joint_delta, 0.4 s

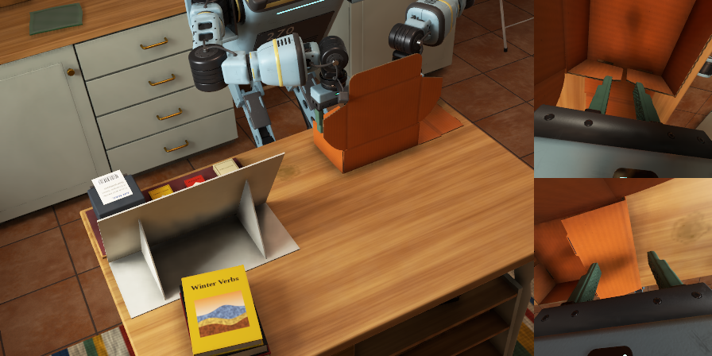R joints 124 27 -87 95 91 -93 68, 527 -104 112, 0 -1 -100, 0 -100 1, 72. L joints 124 30 -92 99 89 -87 -22, 529 117 82, 4 -1 -100, -100 0 -4, 34. Torso joints 313. Base. Camera 1814 -822 1163, -71 28 -64, 43 90 -9

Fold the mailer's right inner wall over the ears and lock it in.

R454497481496456537499501 L490497492489493506494502 B500500500
